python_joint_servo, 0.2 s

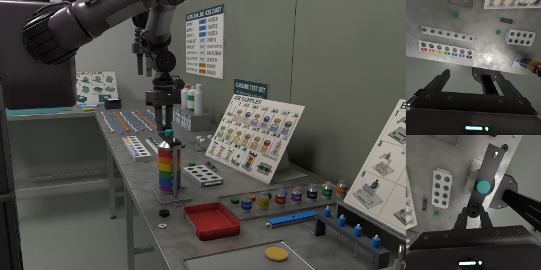R joints 119 21 -118 116 -63 17 73, 400 -57 211, 0 0 -100, -94 -34 0, 26. L joints -22 138 34 113 -72 40 144, 435 271 366, 0 0 -100, 0 -100 0, 110. Torso joints 839. Base. Camera 22 -1150 454, 42 88 -23, 90 -43 1
right.servo_j([2.079, 0.364, -2.063, 2.022, -1.100, 0.293, 1.268])
right.gripper.move(0.026)
left.servo_j([-0.384, 2.408, 0.600, 1.975, -1.259, 0.706, 2.507])
left.gripper.move(0.110)
torso.move(0.839)
base.move(0.000, 0.000, 0.000)

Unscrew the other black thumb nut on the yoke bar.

right.servo_j([2.125, 0.346, -2.106, 2.030, -1.049, 0.320, 0.821])
right.gripper.move(0.017)
left.servo_j([-0.381, 2.408, 0.600, 1.974, -1.261, 0.709, 2.505])
torso.move(0.837)
